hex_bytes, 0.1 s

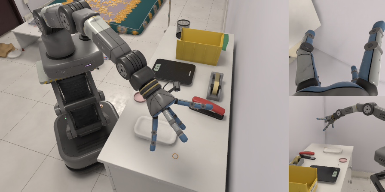R 94 452 313, 60 51 -62, -16 -68 -72, 126, tips 0 -73 123, 95 0 110, 0 72 123, -95 0 110. Camera 683, -1 71 70, 100 2 0

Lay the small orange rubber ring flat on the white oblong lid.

7C77B882E800800800000800800800800800800800800800800800800
